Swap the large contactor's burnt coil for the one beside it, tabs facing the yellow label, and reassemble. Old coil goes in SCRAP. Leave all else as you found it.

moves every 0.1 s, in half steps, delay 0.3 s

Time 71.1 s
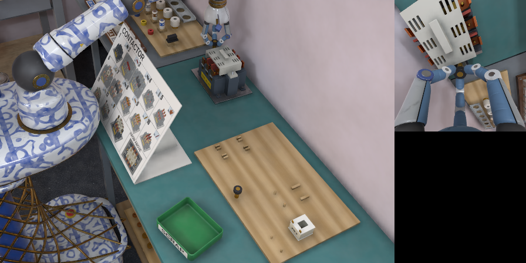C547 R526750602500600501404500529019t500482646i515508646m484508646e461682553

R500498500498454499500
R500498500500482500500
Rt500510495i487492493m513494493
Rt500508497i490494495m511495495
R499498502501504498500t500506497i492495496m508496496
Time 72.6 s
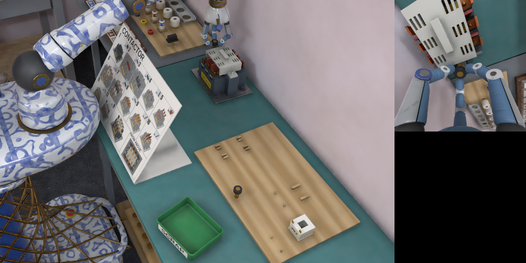C547 R526750602500600501423499563025t500479646i518510646m482510646e461682554

R499500497500616500500
R499500497502616501500
R500498500503614499500t500499500m499501500
R500498500500614500500i501500500
R500498500500614500500
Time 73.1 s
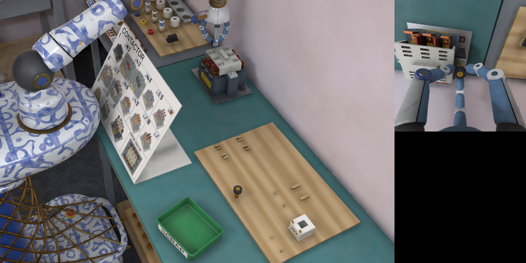C547 R526750602500600501517499598026t500479646i519511646m482510646e459682556

R500500500502614501500
R500500500503614499500
R500500500500616500500
R500498500500616500500e492506514
R500498500501614498500
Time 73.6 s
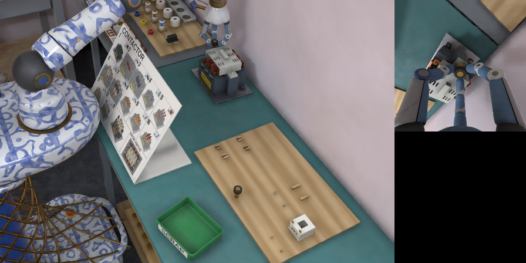C547 R526750602500600501594500534028t500478646i519511646m481511646e458682558

R500498500501614498500
R501500498502612501500
R501500498502598501500
R500500500500580500500
R500498500500546500500
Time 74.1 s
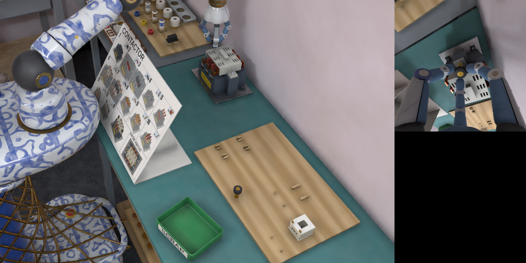C547 R526750602500600501576500435028t500478646i519511646m481511646e456684561

R500500500501516498500
hold
R498498499500500500500
R500500500
hold
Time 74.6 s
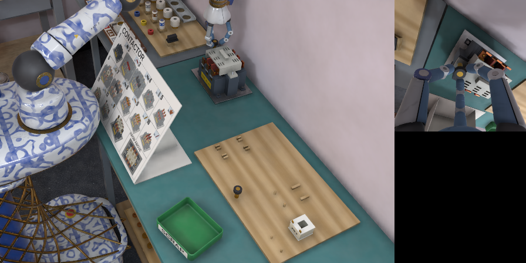C547 R526750602500600501547501411028t500478646i519511646m481511646e456683561

R500500500500498500500t500502500i498499500m502499500
R500498500500492500500t500504500i496498500m504498500
R500500500500482500500
R500500500500470500500t500504500i496498500m504498500
R500500500500456500500t500501500i498499499m503499499
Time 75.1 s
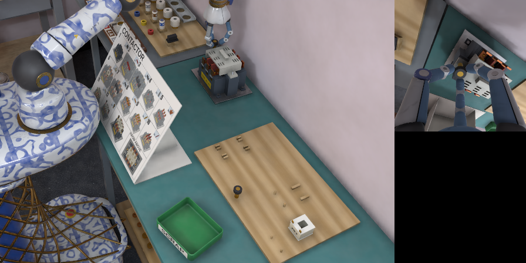C547 R526750602500600501549501413024t500480646i518510646m482510646e456684561

R500500500500436500500t500506497i492495495m509496495
R501500498498418499500t500510494i487491492m516492491
R500500500498404499500t500512494i485490492m517492491
R500498500500396500500
R500498500499392502500
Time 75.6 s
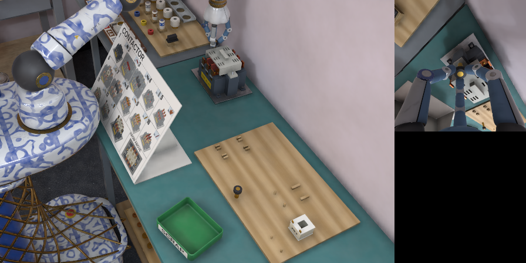C547 R526750602500600501584500446020t500482646i515509646m484508646e456683560

R500498500499390502500
R500498500500390500500
R500498500500390500500
R500498500498390499500
R500498500498390499500
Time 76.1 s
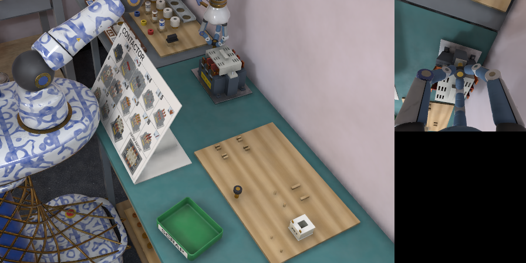C547 R526750602500600501592500540019t500482646i515508646m484508646e458682558

R500498500500390500500e501500498
R500498500499390502500
R500498500498390499500
R500500500498390499500
R498500499498390499500
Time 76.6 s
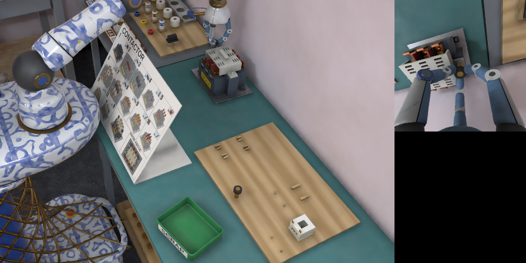C547 R526750602500600501514499599019t500482646i515508646m484508646e459682556

R500500500499390502500
R500498500500390500500
R500500500500390500500
R500500500498390499500
R500500500498392499500
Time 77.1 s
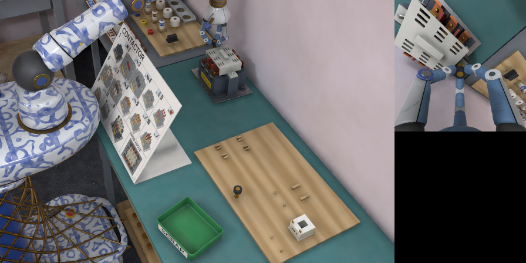C547 R526750602500600501424499565019t500482646i516508646m484508646e461682554

R500500500500404500500
R500500500500422500500
R500500500500454500500
R500500500500482500500
Rt500507497i490495495m511496495
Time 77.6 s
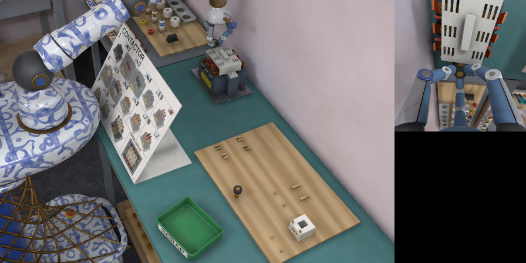C547 R526750602500600501402500480019t500482646i515508646m484508646e462682552

hold
R500500500500504500500t500506497i492496496m508497496
R500500500500516500500t500502499i497498499m503499499
R500500500500532500500t500499500i501500500m500499500
R500500500500552500500t500499500m499500500
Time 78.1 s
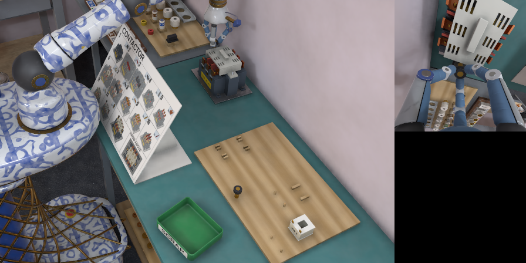C547 R526750602500600500404500473020t500482646i516509646m484509646e462682552

R500500500500570500500t500498500i501501500m498500500
R500500500501590498500
R500498500503606499500i500501500
R498498499502614501500
R500498500500614500500i500501500m499501500
